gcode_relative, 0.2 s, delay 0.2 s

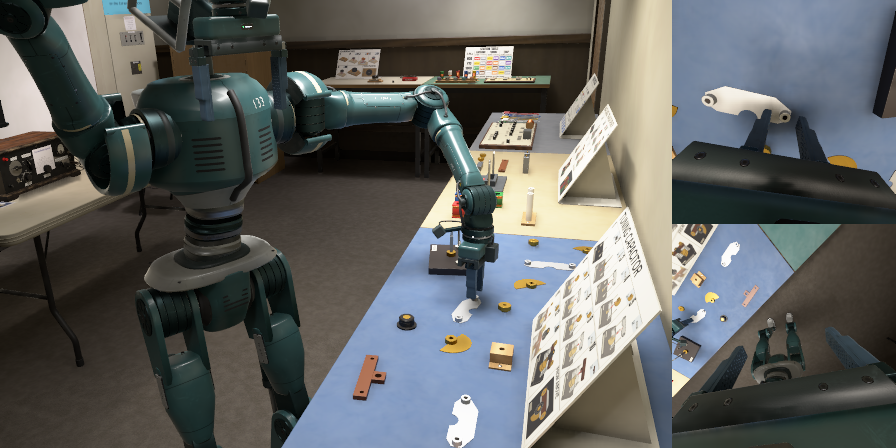R 393 -137 510, 0 0 -100, 0 -100 0, 110. L 392 418 28, 0 -1 -100, -32 95 -1, 35. Base. Camera 1123 -587 631, -72 60 -34, 65 76 -4

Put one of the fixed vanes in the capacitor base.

T2 G91 G1 X-0.2 Y-0.2 Z-4.0
